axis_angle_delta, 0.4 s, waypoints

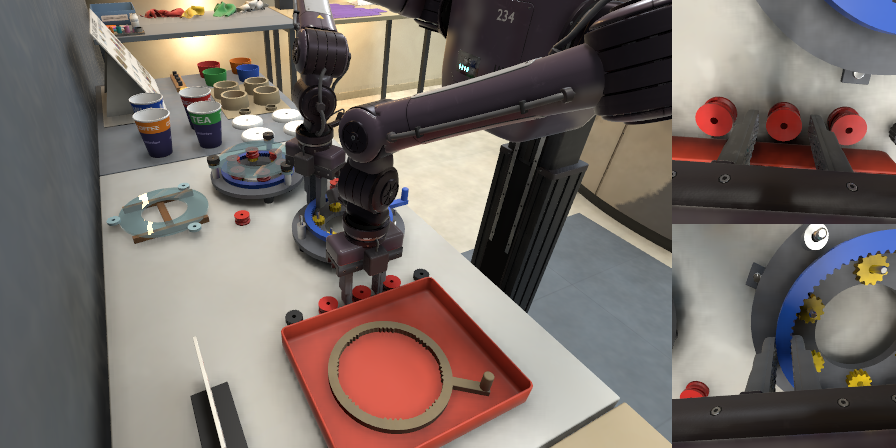R 440 -69 59, 0 0 -100, -50 87 0, 13. L 458 165 20, -1 0 -100, -100 0 1, 46. Base. Camera 714 591 519, -35 -73 -59, -90 43 1

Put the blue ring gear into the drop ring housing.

right position: 0.0 0.0 -0.9; rotation: 0.88 0.45 0.14 0.1; gripper: 0.0
left position: -0.1 0.0 -0.5; rotation: -0.40 -0.73 0.55 0.6
base: 0.0 0.0 0.0
